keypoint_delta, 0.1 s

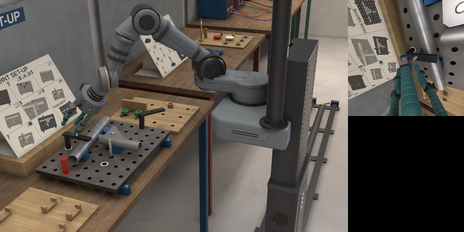R -422 775 1495, -59 76 28, 81 56 17, 48. Base. Camera 917, -2 45 89, 100 4 0

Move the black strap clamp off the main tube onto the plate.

R499507501499500501499500502 B500500500
